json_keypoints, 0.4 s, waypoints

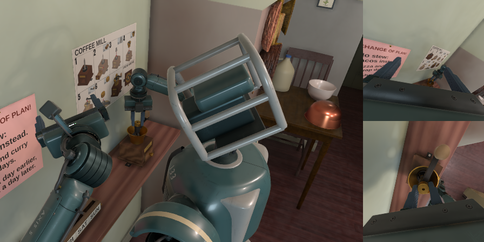R 462 -402 180, 0 0 -100, -82 -57 0, 27. L 356 124 538, 74 -67 -7, -62 -73 29, 110. Base. Camera -56 584 901, 27 -81 -53, -92 -37 10
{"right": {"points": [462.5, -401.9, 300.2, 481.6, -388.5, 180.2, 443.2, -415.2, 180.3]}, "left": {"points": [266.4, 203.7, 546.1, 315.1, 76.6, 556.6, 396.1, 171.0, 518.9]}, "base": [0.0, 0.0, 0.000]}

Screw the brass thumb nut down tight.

{"right": {"points": [462.4, -401.0, 300.2, 478.7, -392.9, 180.2, 446.3, -410.8, 180.3]}, "left": {"points": [266.7, 203.9, 546.1, 315.3, 76.8, 556.6, 396.4, 171.2, 518.8]}, "base": [0.0, -0.2, 0.000]}
